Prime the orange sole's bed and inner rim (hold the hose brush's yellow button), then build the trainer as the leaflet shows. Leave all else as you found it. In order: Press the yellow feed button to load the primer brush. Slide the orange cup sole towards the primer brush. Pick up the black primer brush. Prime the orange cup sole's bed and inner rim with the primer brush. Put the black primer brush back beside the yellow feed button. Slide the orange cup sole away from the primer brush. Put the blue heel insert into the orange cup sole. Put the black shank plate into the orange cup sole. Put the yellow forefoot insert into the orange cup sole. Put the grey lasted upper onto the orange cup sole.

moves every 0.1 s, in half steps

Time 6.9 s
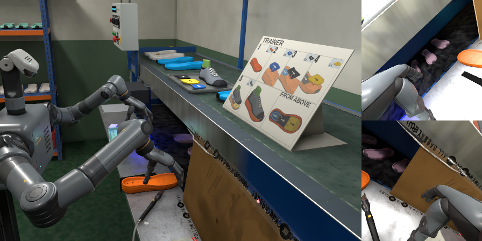C519 R485642500500600500599500513096t517487622i529606624m506607625r482607621e415617423 L448634629501600500401501487096t517513622i529394623m506393625r482393621e354637654

hold
R500496500 L500496500
R500490500e500490500 L500490500e500490500
R500480500e500478500 L500480500e500478500
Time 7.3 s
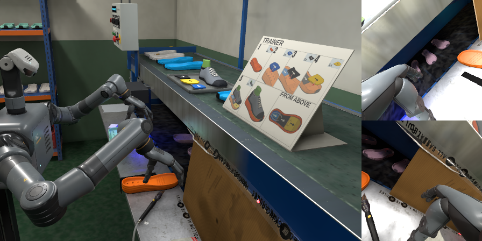C519 R486640500500600500599500513096t517487622i529606624m506607625r482607621e415616423 L448632629501600500401501487096t517513622i529394623m506393625r482393621e354636654

R500470500e500468500 L500468500e498468500
R498460500e500460500 L498460500e500460500
R498452500e500456500 L500452500e502456500
R500448500e502454500 L500448500e504454501
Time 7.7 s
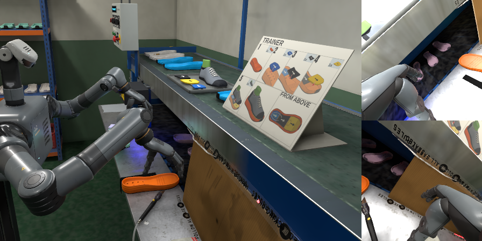C519 R485631500500600500599500513096t517487622i529606624m506607625r482607621e415608423 L448623629501600500401501487096t517513622i529394623m506393625r482393621e354628654

R500450500e502454500 L500450500e504454501
R500456500e502458500 L500456500e502458500
R500460500e500462500 L500462500e500460500
R500460500e500462500 L500460500e498460500
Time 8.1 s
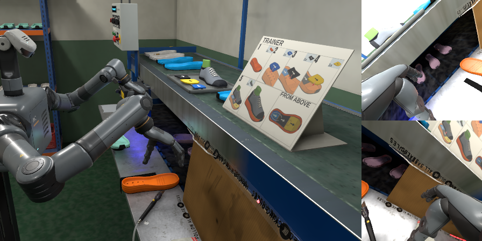C519 R485621500500600500599500513096t517487622i529606624m506607625r482607621e415599423 L448614629501600500401501487096t517513622i529394623m506393625r482393621e355618654

R500458500e500458500 L498458500e498458500
R500456500e500456500 L498456500e500458500
R500460500e500458500 L500460500e500460500
R500462500e500460500 L500462500e500460500
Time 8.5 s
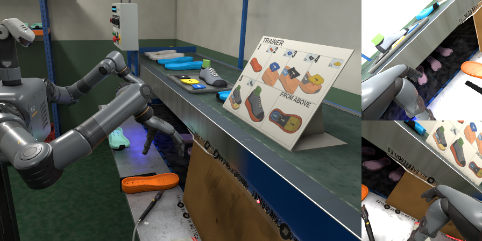C519 R485612500500600500599500513096t517487622i529606624m506607625r482607621e415590423 L448604629501600500401501487096t517513622i529394623m506393625r482393621e355609654

R500464500e500462500 L500464500e498462500
R500460500e500460500 L500460500e500460500
R498456500e500460500 L500458500e500458500
R498458500e500458500 L500458500e500458500
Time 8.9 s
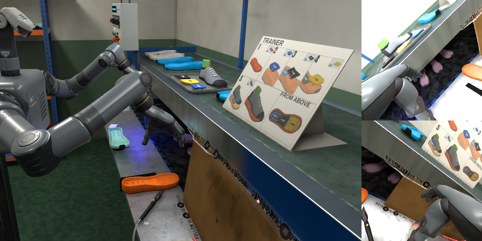C519 R485603500500600500599500513096t517487622i529606624m506607625r482607621e415581423 L448596629501600500401501487096t517513622i529394623m506393625r482393621e354601654

R500460500e500458500 L500460500e500460500
R500462500e500460500 L500460500e500462500
R500460500e500462500 L500460500e500460500
R500460500e500460500 L500460500e498460500
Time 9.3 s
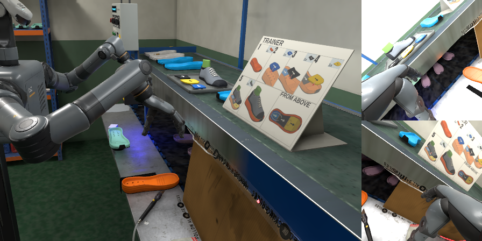C519 R485595500500600500599500513096t517487622i529606624m506607625r482607621e415572423 L448587629501600500401501487096t517513622i529394623m506393625r482393621e355592654

R500458500e500458500 L498458500e500458500
R500460500e500460500 L498460500e500460500
R500466500e498464500 L500466500e498464500
R500474500e498466500 L500474500e495468497
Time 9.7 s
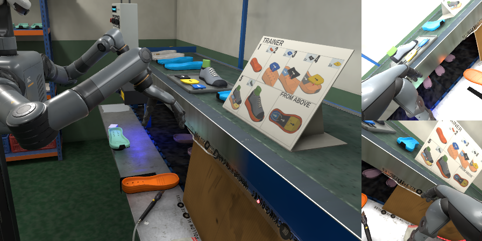C519 R485587500500600500599500513096t517487622i529606624m506607625r482607621e415564423 L448579629501600500401501487096t517513622i529394623m506393625r482393621e354583654

R500484500e498478500 L500484500e494480499
hold
hold
hold
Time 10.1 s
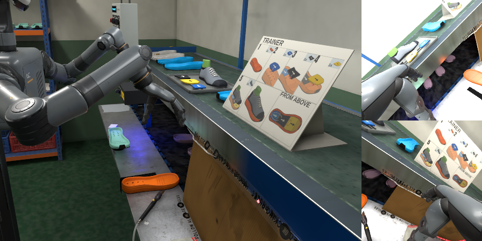C519 R485586500500600500599500513096t517487622i529606623m506607625r482607621e415561423 L448578629501600500401501487096t517513622i529394623m506393625r482393621e354581654

R500498500
hold
hold
Re497484495
Re497470495
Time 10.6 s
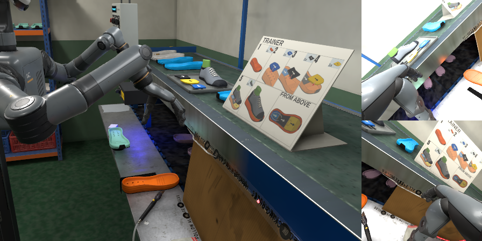C519 R485586500500600500599500513096t517487622i529606623m506607625r482607621e414560423 L448578629501600500401501487096t517513622i529394623m506393625r482393621e354581654

R498500502t500502501i500498501m500497500r500497500e497468495 L500502500
R493506513508498502500t500508502i499492501m500492500r501492500e498486500 L502508502
R486512528515498505500t500511501i499489501m500488500r501488500 L503514505502498500500
R478518546525496509500t500511501i499488500m500488500r501489500 L507524508504496499500
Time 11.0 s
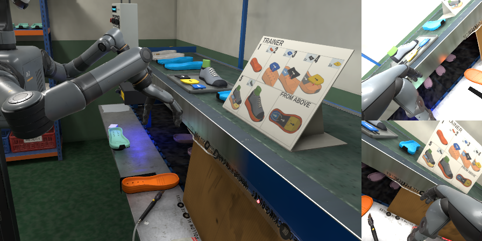C519 R483588505497600508599502514082t517497624i528596625m506597625r483596621e414557422 L449580630501600501401501486096t517513622i529394623m506393625r482393621e353580654

R470522561532496513500t500511500i499489500m500488500r501488500 L508534512506496499500
R459520575543498520500t500511500i499488500m500488500r501488500 L509546516508494500500
R451516585550500523500t500511500i499488500m500488500r501488500 L511558517510494500500
R448508587556502526500t500511500i500495500m500495500r500495500 L509564516513494499500
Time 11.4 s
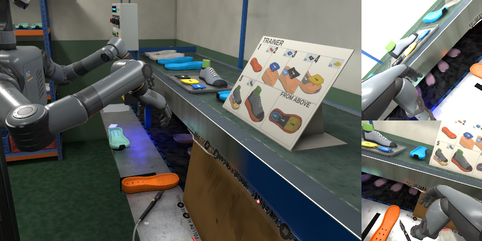C519 R473591522482590539598511518054t517510624i527581625m506582625r484581621e414565423 L451591633501600507402502483096t517513622i529394623m506393625r482393621e350582653

R450498581557504529500t500503500i500495500m500495500r500495500 L506564518515494499500
R454488572557508531500t500502500m500496500 L503566515515496499500
R459480565555510530500t500501500i500498500m500499500 L500568510516498500500
R463472555554512532500t501515498i499492499m500496499 L498570508516500500500
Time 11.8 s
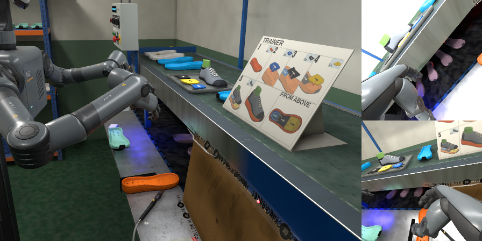C519 R463587539468561573595526520047t517515624i526577625m506579625r485578621e411577425 L452606637501598519402504480096t517513622i529394623m506393625r482393621e346584652

R469466548554512534500t500501500i500499500m500499500 L497568505519500498500
R477462538552514536500t499499500i500502500 L494568501519502498500
R483458531549514537500 L491568496519506498500
R489456522549514539500t500498500 L490568490521508498500
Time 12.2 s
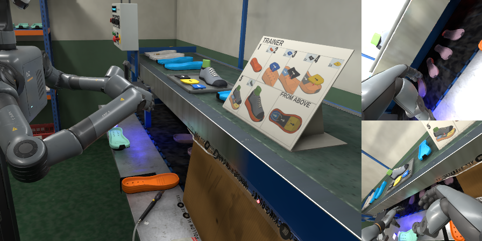C519 R459577547466520592587543523044t517517624i526577625m506577625r485578621e407588428 L450620637502594533402508484096t517513622i529394623m506393625r482393621e342587651

R495456515549516539500 L489566483523510499500
R501456506549516539500 L491558477521512496500
R506456499548516541500 L490550471519512496500
R512460492546516543500 L489546467519514496500e495518495
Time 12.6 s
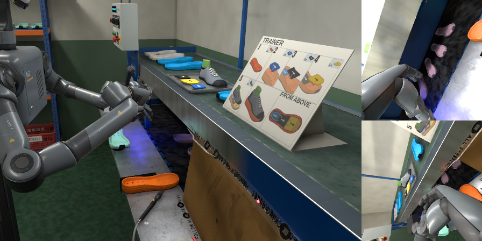C519 R460566548478477595574559532045t517516624i526578625m506577625r485578621e401598431 L448633632508588547401512494096t517513622i529394623m506393625r482393621e339591648

R518462485546516543500 L490540463517516496500
R521466480546516543500 L492532459517516496500
R524466475546516541500 L493528456515518495500
R527474469544514542500 L494524452516518493500
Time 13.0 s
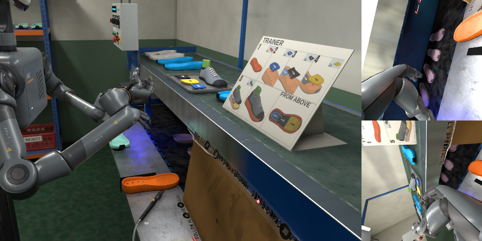C519 R465557543501443582558567546045t517516624i526578625m506577625r485578621e396606435 L447640623517581556402515508096t517513622i529394623m506393625r482393621e339595647

R530478464544514542500 L493522449514518493500
R531484460546514543500 L493518447513520495500
R534488456546516543500 L493516445513520495500
R535496452546516543500 L493514445514518493500
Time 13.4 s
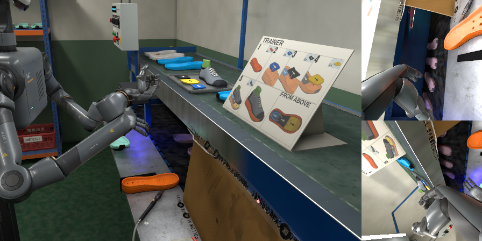C519 R474553533531424557543565563045t517516624i526578625m506577625r485578621e390611437 L446643612530573561405518524096t517513622i529394623m506393625r482393621e339599644

R534500448546514541500 L492512443512520492500e504514491
R533506444546514541500 L488512440511520494500e506510493
R533512444546514541500 L487510438511520494500
R531518441549514539500 L487510438511520494500
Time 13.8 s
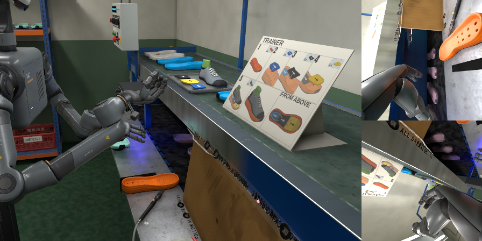C519 R482555520559424526531551580045t517516624i526578625m506577625r485578621e385612436 L444645599542565563410520540096t517513622i529394623m506393625r482393621e340602641

R530524439549516539500 L485510437511522494500
R528528439549516537500 L485508437510522494500
R526534438549516537500 L483506435510520494500
R521540439552516536500 L482504435510520492500
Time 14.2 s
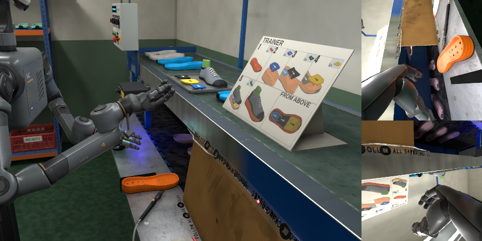C519 R489562505580441492530528591045t517516624i526578625m506577625r485578621e380614436 L441647585555558560419520555096t517513622i529394623m506393625r482393621e340606638

R518544438552516534500 L480504434510522492500e508512490
R513548439552516534500 L477504436508522493500e508510492
R511550441552518534500 L477502436508520493500e506512489
R505554442552520532500 L475502435510520494500
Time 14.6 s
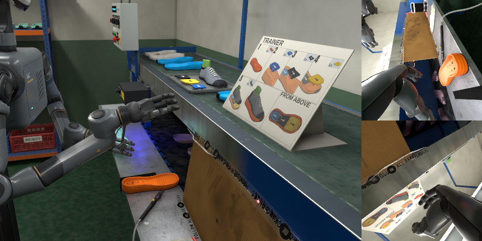C519 R492574491589472464538500593045t517516624i526578625m506577625r485578621e373619441 L437647570567551554429520568096t517513622i529394623m506393625r482393621e341609635

R501558441553520530500 L475502435510520494500
R496560444551522528500 L474500439508520493500
R493562447552522526500 L472498439506520493500
R489564448554524524500 L470500438506520493500
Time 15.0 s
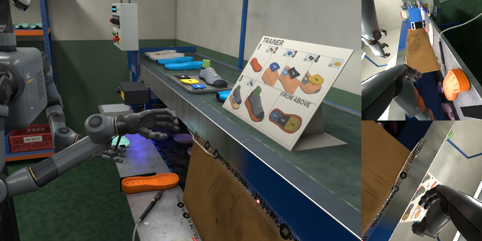C519 R491589479584508446554475580045t517516624i526578625m506577625r485578621e365624451 L431647556577544547441519579096t517513622i529394623m506393625r482393621e342612632

R484564451554526524500 L470498438508520493500
R479564455552528524500e471512549 L468496440508520492500
R477566456553530522500e477504520 L468496440506520491500
R473566457553532520500e481500502 L468498442506518493500
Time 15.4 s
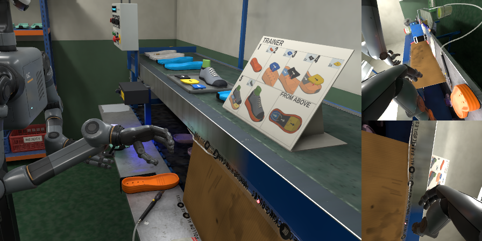C519 R486605469567545441574458553045t517516624i526578625m506577625r485578621e359626460 L424646543585537537455518587096t517513622i529394623m506393625r482393621e343614628

R468564458551534517500e482500500 L466496441506518493500
R465562464550536515500e480502508 L464494441506520493500
R460562467550536515500e482500500 L463494445506520491500
R458560468548540513500e483498492 L462494447506518491500
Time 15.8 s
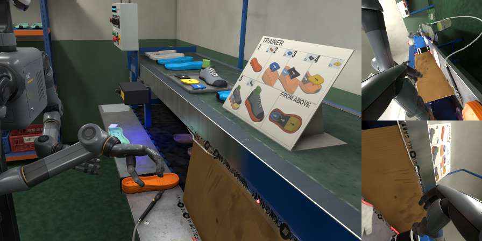C519 R477619461545573449588455514045t517516624i526578625m506577625r485578621e355626460 L417645530592530526468516594096t517513622i529394623m506393625r482393621e344617625

R455558470546542512500e485496495 L461494446506518491500
R453556473545544512500e483498504 L459494444506520491500
R448552474543546509500e483498504 L458494448506520493500
R446550476541548509500e483498502 L461492453506518493500
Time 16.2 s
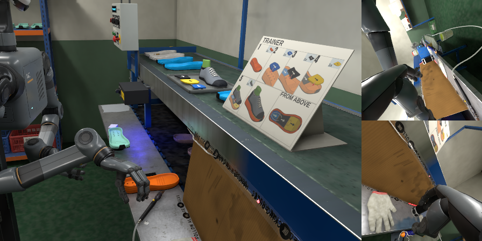C519 R466632456524590464589465470045t517516624i526578625m506577625r485578621e350626460 L408643518596523514482513598096t517513622i529394623m506393625r482393621e345619621

R445548478539550509500e485496493 L462492457504516493500
R443546479535552508500e485496495 L467494462504514493500
R441544481531554507500e484498499 L476496470503510495500
R438538482530558504500e485498501 L484496480503506497500
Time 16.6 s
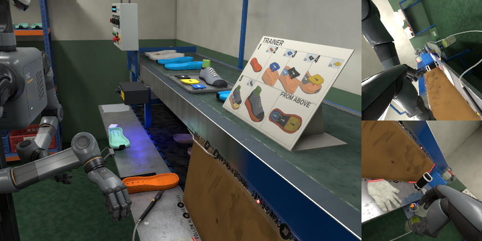C519 R453642452509598483570482431045t517516624i526578625m506577625r485578621e347625459 L402642510598518506492511599096t517513622i529394623m506393625r482393621e346621618

R436536484526558504500e485498505 L488496489500504498500
R437530486521556505500e487498505
R441526487517552506500e490496498 L498500500500502500500
R451518489511544505500e493496494
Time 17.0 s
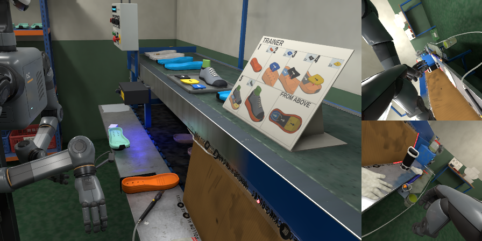C519 R439649449501600497537496407045t517516624i526578625m506577625r485578621e343624459 L401642509598518504494510599096t517513622i529394623m506393625r482393621e346621618

R461514491508536502500e493500505
R475508494506526501500e497500505
R484504499503516503500e500500498 L500500500
R492502498
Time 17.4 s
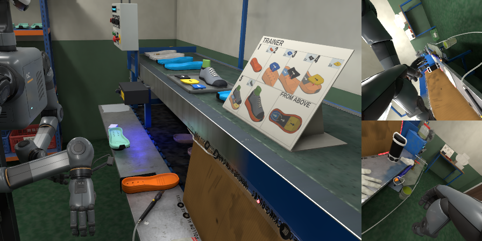C519 R434650448500600500520500402045t517516624i526578625m506577625r485578621e342624460 L401642509598518504494510599096t517513622i529394623m506393625r482393621e346621618

hold
R500500500500500500500
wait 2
B500500505
B500500512
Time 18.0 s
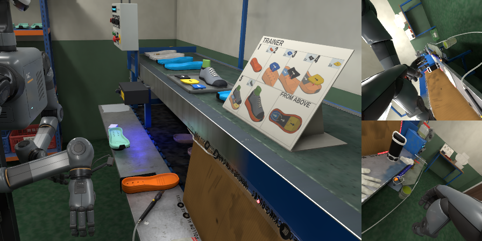C519 R434650449500600500520500402045t517516624i526578625m506577625r485578621e342624460 L401642509598518505493510599096t517513622i529394623m506393625r482393621e345621618

B500500523
B500500532
R501500502 B500500541
B500500548
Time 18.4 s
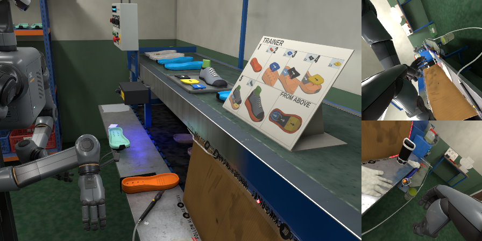C519 R441650457500600500529500404045t517516624i526578625m506577625r485578621e348624460 L402642515598518513485510598096t517513622i529394623m506393625r482393621e338621618

B500500555
L499500502 B500500561
B500500567
B500500573
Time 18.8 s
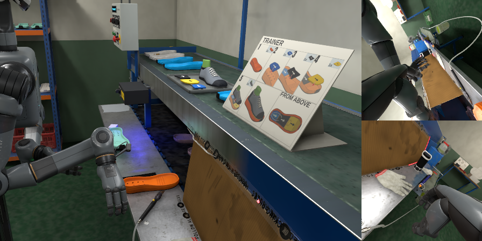C519 R452651477500600500545500411045t517516624i526578625m506577625r485578621e360624463 L404642527594518530468510594096t517513622i529394623m506393625r482393621e322621617

R501498503 B500500577
B500500580
B500500582
B500500584
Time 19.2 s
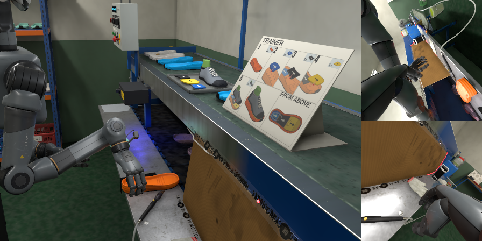C519 R461650506500600500565500424045t517516624i526578625m506577625r485578621e375624471 L402642542584518551447510584096t517513622i529394623m506393625r482393621e301621611

B500500584
B500500582
B500500580
B500500577
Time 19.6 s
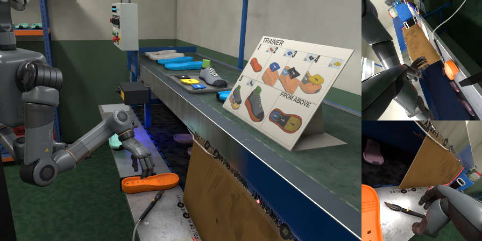C519 R463650536500600500581500442045t517516624i526578625m506577625r485578621e388624482 L397642558569518570428510568096t517513622i529394623m506393625r482393621e282621600

B500500574
B500500568
B500500562
R501500497 B500500555
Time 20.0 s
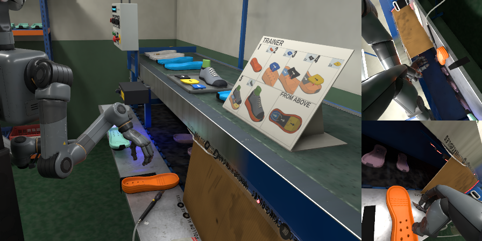C519 R458650562500600500592500460045t517516624i526578625m506577625r485578621e397624493 L389642569553518583415510552096t517513622i529394623m506393625r482393621e269621587

B500500548
B500500540
B500500531
B500500523
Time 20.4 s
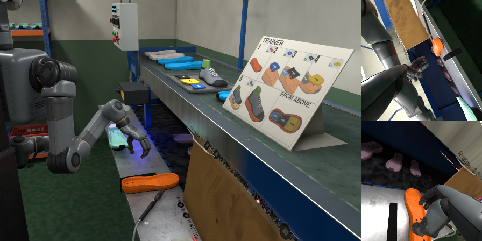C519 R453650577500600500596500472045t517516624i526578625m506577625r485578621e400624501 L384642576542518589409510541096t517513622i529394623m506393625r482393621e262621578

L502500499 B500500514
R501500498 B501500505
B509500500
B522500499
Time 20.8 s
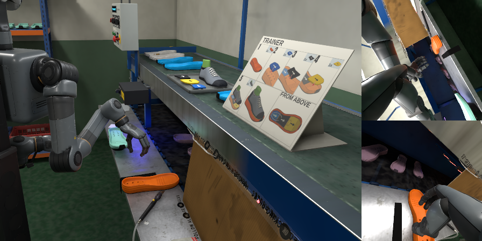C519 R452650580500600500597500474045t517516624i526578625m506577625r485578621e402624503 L383642577540517590408510539096t517513622i529394623m506393625r482393621e261621577

L501502504500500500500 B536500499
L502502510 B547500499
B555500500
B560500500
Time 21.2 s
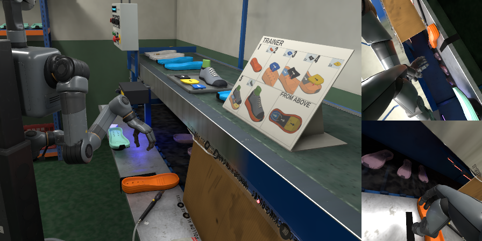C519 R459650598500600500597500474045t517516624i526578625m506577625r485578621e408624521 L390642596540517590408510539096t517513622i529394623m506393625r482393621e268621595

B561500500
B557500500
B550500500
B540500500
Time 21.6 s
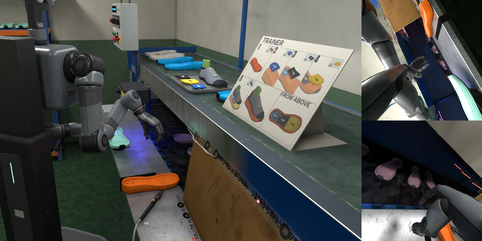C519 R467651622500600500597500474045t517516624i526578625m506577625r485578621e416624544 L398642619540518590408510539096t517513622i529394623m506393625r482393621e276621618

B527500500
B512500500
B503500496
B499500488
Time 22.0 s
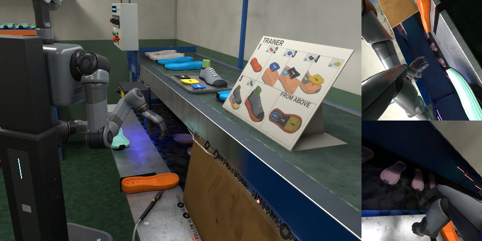C519 R470650628500600500597500474045t517516624i526578625m506577625r485578621e418624551 L400642626540518590408510539096t517513622i529394623m506393625r482393621e278621625

B499500476
B500500465
R502502499 L502500501 B501500455
L502500499 B500500447
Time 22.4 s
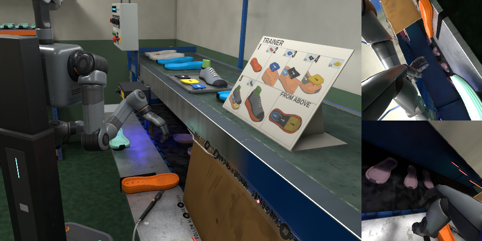C519 R474650617500600500594500465045t517516624i526578625m506577625r485578621e415624545 L405642621548517586413510547096t517513622i529394623m506393625r482393621e283621632

B500500439
B500500433
B500500428
R500500500 B500500423
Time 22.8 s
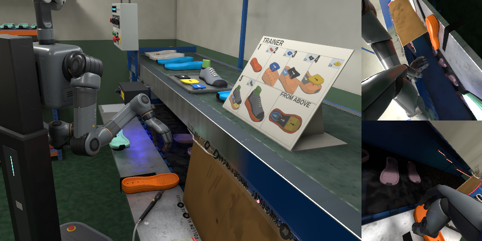C519 R479650593500600500585500448045t517516624i526578625m506577625r485578621e408624533 L412642610564517575423510563096t517513622i529394623m506393625r482393621e295621645

B500500420
B500500418
B500500419
B500500420
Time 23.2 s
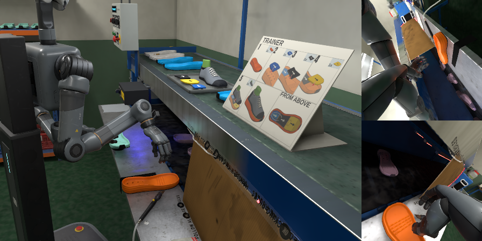C519 R479650562500600500570500429045t517516624i526578625m506577625r485578621e396624522 L418642596580517557441510580096t517513622i529394623m506393625r482393621e313621657

R500500500 L500500500 B500500423
B500500428
B500500434
B500500441
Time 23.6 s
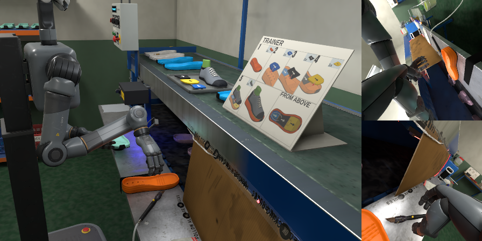C519 R473650536500600500553500415045t517516624i526578625m506577625r485578621e383624514 L421642581591517539459510591096t517513622i529394623m506393625r482393621e331621664

B500500449
B500500458
B500500467
R501500503 B500500477
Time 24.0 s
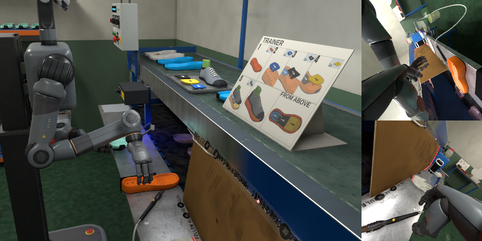C519 R466650520500600500541500409045t517516624i526578625m506577625r485578621e374624511 L421642572595517526472510595096t517513622i529394623m506393625r482393621e343621666

B500500488
R501500503 L499500502
hold
hold
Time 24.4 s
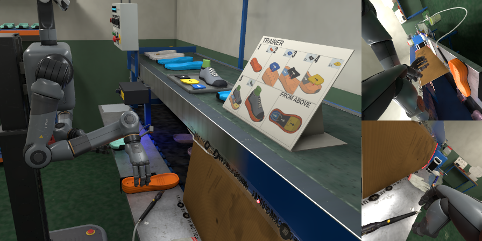C519 R465651518500600500539500408045t517516624i526578625m506577625r485578621e373624511 L420642571595517524474510596096t517513622i529394623m506393625r482393621e345621667

hold
hold
E491503
E467510
E436520
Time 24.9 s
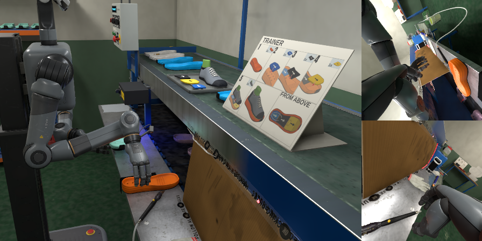C519 R465651518500600500540500408045t517516624i526578625m506577625r485578621e373624511 L420642571595517524474510596096t517513622i529394623m506393625r482393621e345621667

E412528
E407530
E426524
hold
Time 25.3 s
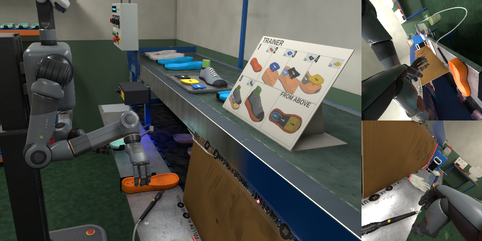C519 R465651518500600500540500408045t517516624i526578625m506577625r485578621e373624511 L420642571595517524474510596096t517513622i529394623m506393625r482393621e345621667

hold
hold
hold
hold
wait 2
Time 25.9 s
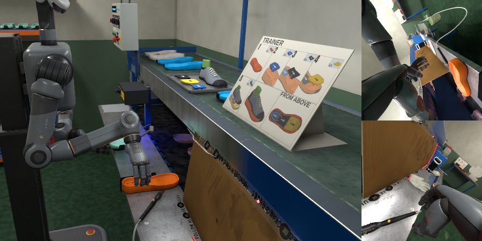C519 R465651518500600500540500408045t517516624i526578625m506577625r485578621e373624511 L420642571595517524474510596096t517513622i529394623m506393625r482393621e345621667

R503510510 L495516512
R507522522 L493536522
R512536537e516506509 L500558508
R516546547500502500500e528504497 L509572482500502500500
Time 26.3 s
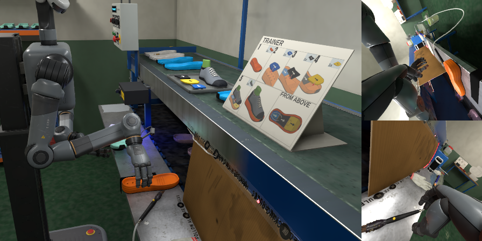C519 R467655523500600500540500408045t517516624i526578625m506577625r485578621e375625512 L420649574595517524474510596096t517513622i529394623m506393625r482393621e346620668

R517550549e532506502 L517576449
R514548547500502500500e525508515 L524572427
R512538537 L526566421
R509524528 L524560427
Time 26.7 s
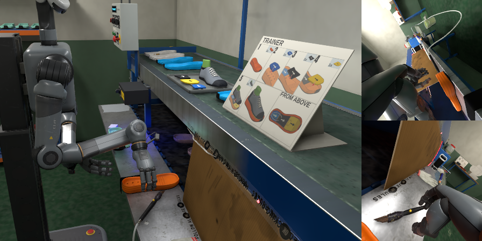C519 R470665533500600499538499408045t517516624i526578625m506577625r485578621e380626515 L425665560596517524474510596096t517513622i529394623m506393625r482393621e353626653

R505512514 L519548443
L514534459
L507518480
R498500500 L502504494500502500500
